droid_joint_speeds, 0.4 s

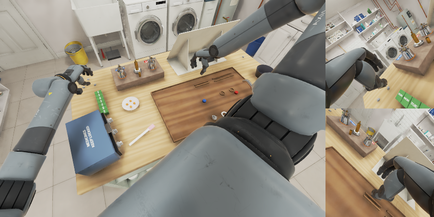R joints -5 133 -42 118 125 2 0, 414 -558 162, 2 -1 -100, 99 -13 2, 45, tips 17 16 124, 26 78 124, 6 78 124, -13 40 67. L joints 51 14 -42 65 48 -29 -5, 744 -79 148, 33 -33 -88, -62 63 -47, 32, tips 17 -23 124, 26 -71 125, 6 -71 124, -15 -71 121. Torso joints 772. Base. Head -40 57. Camera 104 -45 634, 42 -36 -83, -65 -76 0

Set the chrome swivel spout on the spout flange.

[0.30, 0.21, -0.79, 0.17, 0.06, 0.31, 0.23, 0.53, 0.000, 0.000, 0.000, 0.000, 0.000, 0.000, 0.000, 0.000, 0.000, 0.000, 0.000, 0.000, 0.00, 0.00, 0.00, 0.01, 0.00, 0.00, 0.00, 0.67, 0.000, 0.000, 0.000, 0.000, 0.000, 0.000, 0.000, 0.000, 0.000, 0.000, 0.000, 0.000, 0.000, 0.000, 0.000, 0.000, 0.00, 0.00]
